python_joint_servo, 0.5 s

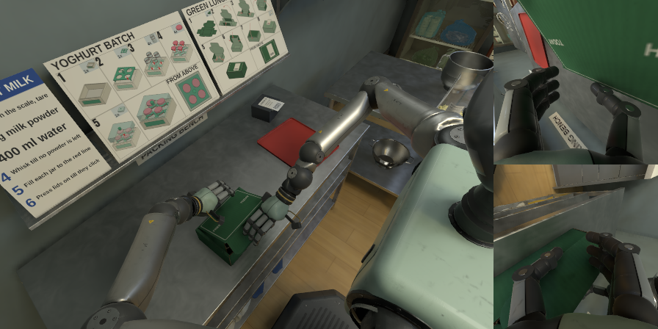R joints 76 47 -109 125 -20 -13 65, 411 23 108, 15 74 -66, 6 66 75, 37, tips 0 -30 144, 23 24 146, 0 25 146, -23 29 146. L joints 84 34 -108 88 -26 21 51, 587 -9 118, 5 -75 -66, 18 66 -73, 49, tips 0 33 144, 23 -34 147, 0 -34 147, -23 -34 147. Torso joints 761. Base. Camera 174 314 886, 44 -49 -76, -77 -63 -4
right.servo_j([1.328, 0.824, -1.900, 2.174, -0.351, -0.224, 1.133])
right.gripper.move(0.037)
right.move_thumb(0.000, -0.030, 0.144)
right.move_index(0.023, 0.024, 0.146)
right.move_middle(0.000, 0.025, 0.146)
right.move_ring(-0.023, 0.029, 0.146)
left.servo_j([1.463, 0.596, -1.878, 1.528, -0.459, 0.365, 0.890])
left.gripper.move(0.049)
left.move_thumb(0.000, 0.033, 0.144)
left.move_index(0.023, -0.034, 0.147)
left.move_middle(0.000, -0.034, 0.147)
left.move_ring(-0.023, -0.034, 0.147)
torso.move(0.761)
base.move(0.000, 0.000, 0.000)

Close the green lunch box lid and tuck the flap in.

right.servo_j([1.361, 0.775, -1.893, 2.051, -0.421, -0.038, 1.283])
right.gripper.move(0.039)
right.move_thumb(0.000, -0.030, 0.145)
right.move_index(0.023, 0.028, 0.147)
right.move_middle(0.000, 0.027, 0.146)
right.move_ring(-0.023, 0.028, 0.147)
left.servo_j([1.451, 0.592, -1.883, 1.520, -0.462, 0.373, 0.894])
left.gripper.move(0.072)
left.move_thumb(0.000, 0.055, 0.145)
torso.move(0.760)
